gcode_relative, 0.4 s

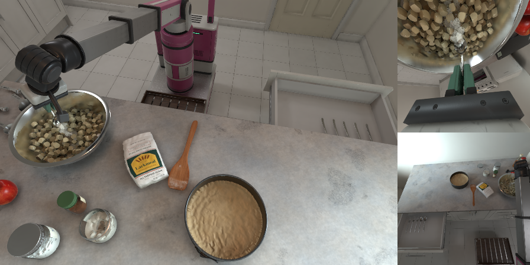R 921 -135 341, -1 -44 -90, 88 -43 20, 6. Camera 1256 386 857, -54 -8 -84, -19 98 2

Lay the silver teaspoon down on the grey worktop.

G91 G1 X5.4 Y3.8 Z-3.1 A-6.4 B7.5 C4.0 S0.3
